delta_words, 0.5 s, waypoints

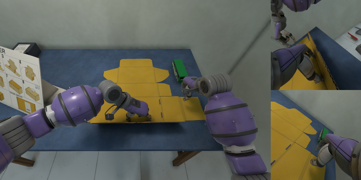R 232 511 372, 0 100 0, -1 0 100, 18, tips 16 24 124, 15 70 125, 7 43 74, -10 41 66. L 16 560 266, 0 100 0, -100 0 0, 49, tips 15 -3 124, 14 -91 125, 6 -44 74, -10 -40 66. Base. Head 0 52. Camera 583, 0 79 62, 100 0 0

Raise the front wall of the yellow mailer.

R left 1 down 1t500501500i500500500m500500500r500500499 L right 0 close 1t500499500i500500500m500500499r500501500 B488500500
